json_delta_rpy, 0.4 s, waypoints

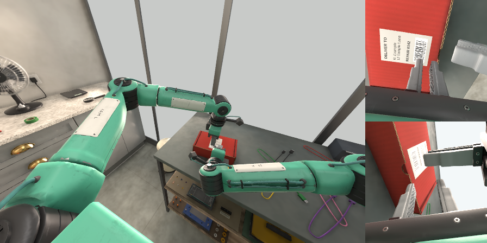R 565 57 105, 94 3 -34, 34 0 94, 35. L 611 95 109, 3 0 -100, -100 -2 -3, 12. Base. Camera 136 39 546, 74 36 -57, 44 -90 0

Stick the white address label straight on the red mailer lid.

{"right": {"position": {"x": 4.5, "y": -57.3, "z": 33.7}, "rotation": {"roll": -0.8, "pitch": 15.0, "yaw": -0.2}, "grip": 0.93}, "left": {"position": {"x": -7.1, "y": 67.8, "z": 40.6}, "rotation": {"roll": 0.2, "pitch": -0.1, "yaw": 0.0}, "grip": 0.74}}
